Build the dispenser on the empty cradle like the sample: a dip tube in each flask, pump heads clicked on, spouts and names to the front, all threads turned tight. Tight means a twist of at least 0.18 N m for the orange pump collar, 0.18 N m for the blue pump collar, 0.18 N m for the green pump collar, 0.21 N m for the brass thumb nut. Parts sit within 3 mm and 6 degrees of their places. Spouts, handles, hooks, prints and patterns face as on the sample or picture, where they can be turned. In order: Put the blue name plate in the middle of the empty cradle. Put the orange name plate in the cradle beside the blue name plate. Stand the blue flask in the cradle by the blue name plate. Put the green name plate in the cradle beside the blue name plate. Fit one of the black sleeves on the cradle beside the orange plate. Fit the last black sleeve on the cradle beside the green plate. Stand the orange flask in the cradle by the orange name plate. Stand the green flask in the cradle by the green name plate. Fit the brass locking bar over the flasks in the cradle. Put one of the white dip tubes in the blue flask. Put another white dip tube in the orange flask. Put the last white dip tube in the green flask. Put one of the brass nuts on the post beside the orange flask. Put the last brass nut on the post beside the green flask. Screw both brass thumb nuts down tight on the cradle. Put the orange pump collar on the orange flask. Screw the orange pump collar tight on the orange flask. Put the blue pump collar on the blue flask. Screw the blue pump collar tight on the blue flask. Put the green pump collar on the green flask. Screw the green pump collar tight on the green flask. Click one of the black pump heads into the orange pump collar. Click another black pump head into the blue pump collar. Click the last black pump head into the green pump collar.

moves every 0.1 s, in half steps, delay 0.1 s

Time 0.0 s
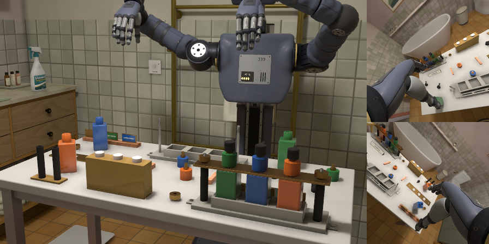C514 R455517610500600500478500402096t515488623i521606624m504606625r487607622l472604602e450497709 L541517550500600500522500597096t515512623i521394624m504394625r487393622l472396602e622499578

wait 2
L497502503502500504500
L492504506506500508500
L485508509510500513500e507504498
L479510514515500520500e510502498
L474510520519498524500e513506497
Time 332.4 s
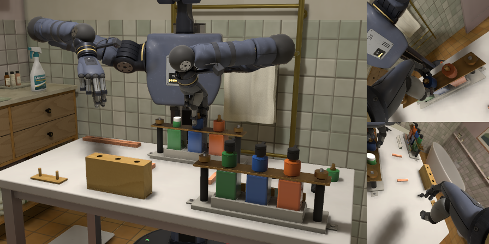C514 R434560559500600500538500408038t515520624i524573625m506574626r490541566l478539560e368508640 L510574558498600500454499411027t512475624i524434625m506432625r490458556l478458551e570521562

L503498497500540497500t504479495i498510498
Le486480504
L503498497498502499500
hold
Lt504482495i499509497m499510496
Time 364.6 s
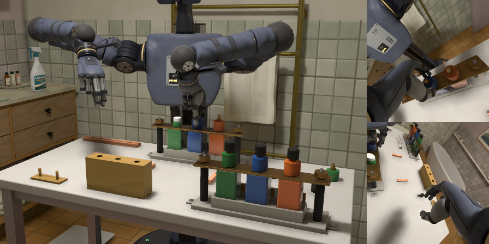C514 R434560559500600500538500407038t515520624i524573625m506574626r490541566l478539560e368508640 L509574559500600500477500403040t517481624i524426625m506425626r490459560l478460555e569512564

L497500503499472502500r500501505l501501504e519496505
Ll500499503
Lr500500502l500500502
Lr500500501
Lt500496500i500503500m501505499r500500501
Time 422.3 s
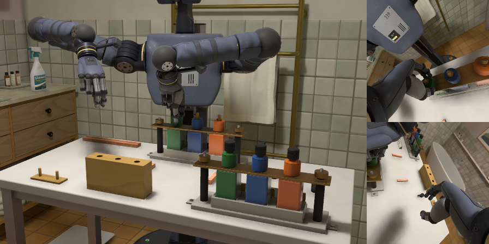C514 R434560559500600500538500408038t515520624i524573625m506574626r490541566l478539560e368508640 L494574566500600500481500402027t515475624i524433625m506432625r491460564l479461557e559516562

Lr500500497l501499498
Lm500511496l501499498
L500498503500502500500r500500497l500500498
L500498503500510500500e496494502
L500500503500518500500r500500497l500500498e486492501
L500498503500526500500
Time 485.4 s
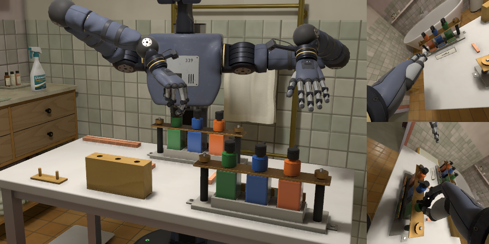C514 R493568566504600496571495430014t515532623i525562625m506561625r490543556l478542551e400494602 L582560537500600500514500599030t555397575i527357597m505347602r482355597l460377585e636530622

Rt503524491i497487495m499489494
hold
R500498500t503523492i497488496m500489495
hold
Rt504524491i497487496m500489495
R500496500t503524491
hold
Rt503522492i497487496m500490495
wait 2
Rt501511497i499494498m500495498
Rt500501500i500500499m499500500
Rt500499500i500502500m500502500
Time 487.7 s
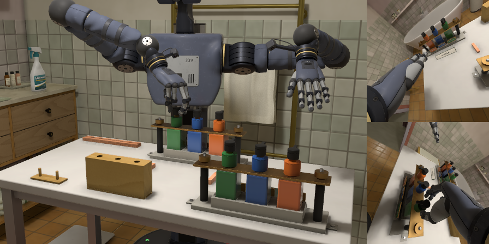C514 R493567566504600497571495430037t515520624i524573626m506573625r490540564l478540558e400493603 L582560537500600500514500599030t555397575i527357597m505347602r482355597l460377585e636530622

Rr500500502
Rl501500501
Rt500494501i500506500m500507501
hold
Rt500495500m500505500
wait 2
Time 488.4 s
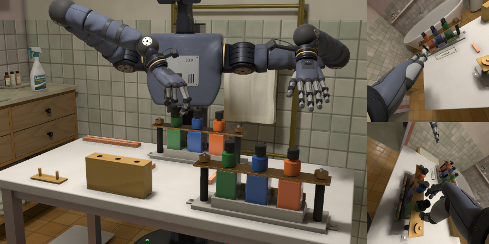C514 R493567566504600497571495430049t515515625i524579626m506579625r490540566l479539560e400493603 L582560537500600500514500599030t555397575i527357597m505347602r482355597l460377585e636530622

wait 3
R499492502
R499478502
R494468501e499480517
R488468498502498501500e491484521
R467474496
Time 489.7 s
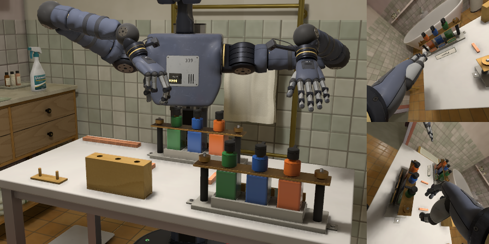C514 R475558563502600498573497432049t515515624i524579626m506579625r490540566l479539560e385497616 L582560537500600500514500599030t555397575i527357597m505347602r482355597l460377585e636530622

R398500489502494504500e447546555
R399502488502494504500e454546553
R399504488500494503500e465540549
R404504489502494501500
R419502491502496501500
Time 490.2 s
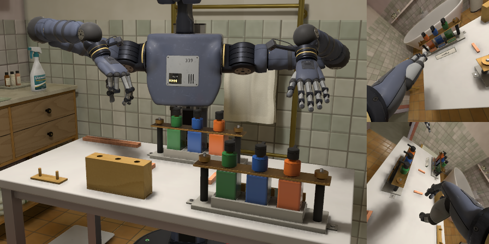C514 R447559560501600499577499436049t515515624i524579626m506579625r490540566l479539560e371509631 L582560537500600500514500599030t555397575i527357597m505347602r482355597l460377585e636530622

R444502493500496503500
R468502495
R488500498
hold
hold
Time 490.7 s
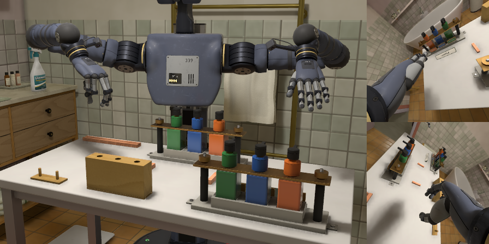C514 R433559559500600500579500438049t515515624i524579626m506579625r490540566l479539560e367515637 L582560537500600500514500599030t555397575i527357597m505347602r482355597l460377585e636530622

hold
hold
hold
hold
hold
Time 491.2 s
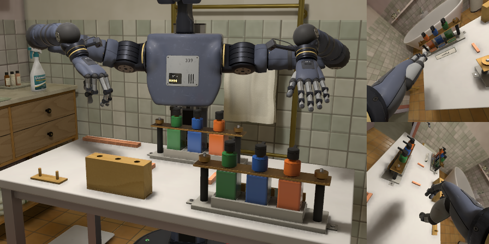C514 R433559559500600500579500438049t515515624i524579626m506579625r490540566l479539560e367515637 L582560537500600500514500599030t555397575i527357597m505347602r482355597l460377585e636530622

hold
hold
hold
hold
hold
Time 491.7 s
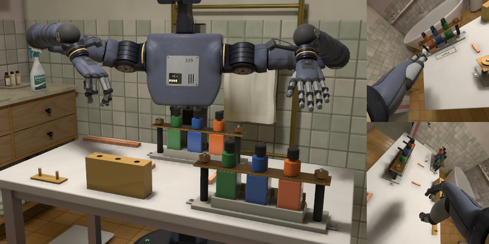C514 R433559559500600500579500438049t515515624i524579626m506579625r490540566l479539560e367515637 L582560537500600500514500599030t555397575i527357597m505347602r482355597l460377585e636530622

done
